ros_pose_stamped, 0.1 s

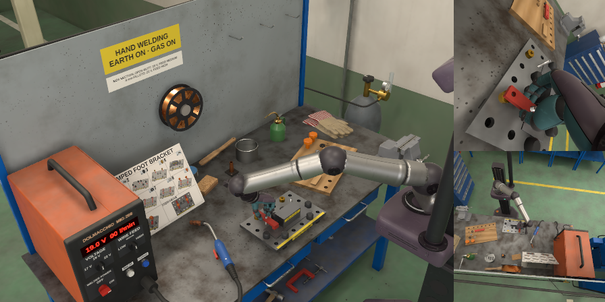R 522 339 63, -17 0 -99, 2 -100 -1, 18, tips 16 30 124, 23 63 125, 6 63 125, -10 43 56, -22 42 51. Base. Camera -437 1335 1332, 63 -54 -57, -67 -74 -5
pose: {position: {x: 0.5218, y: 0.3388, z: 0.0631}, orientation: {x: -0.996, y: -0.012, z: 0.083, w: 0.003}}
gripper: {position: 0.0179}
thumb: {thumb_x: 0.0158, thumb_y: 0.0301, thumb_z: 0.1238}
index: {index_x: 0.0233, index_y: 0.0633, index_z: 0.1248}
middle: {middle_x: 0.0064, middle_y: 0.0627, middle_z: 0.1246}
ring: {ring_x: -0.0102, ring_y: 0.0428, ring_z: 0.0555}
little: {little_x: -0.0219, little_y: 0.0416, little_z: 0.0507}
base: {forward: 0.0000, left: 0.0000, turn_left: 0.000}

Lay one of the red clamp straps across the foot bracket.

pose: {position: {x: 0.5219, y: 0.3390, z: 0.0636}, orientation: {x: -0.997, y: -0.014, z: 0.082, w: 0.004}}
gripper: {position: 0.0032}
thumb: {thumb_x: 0.0181, thumb_y: 0.0620, thumb_z: 0.1099}
index: {index_x: 0.0212, index_y: 0.0476, index_z: 0.1190}
middle: {middle_x: 0.0054, middle_y: 0.0472, middle_z: 0.1169}
ring: {ring_x: -0.0103, ring_y: 0.0430, ring_z: 0.0552}
little: {little_x: -0.0212, little_y: 0.0408, little_z: 0.0514}
